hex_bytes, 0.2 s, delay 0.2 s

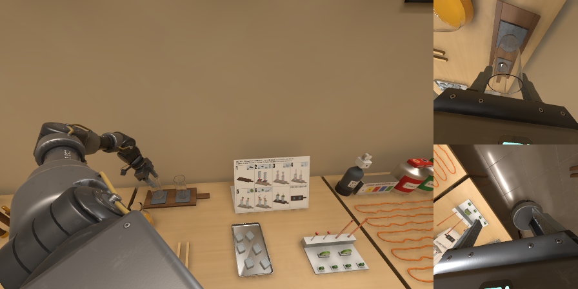R 596 473 -8, 0 100 0, -20 0 -98, 110. L -334 684 592, 34 94 4, -12 0 99, 60. Base. Head 41 37. Camera 856, 0 60 80, 100 0 0

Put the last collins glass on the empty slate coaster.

8008008008008008000007FF8078018008008008C7800800800800800
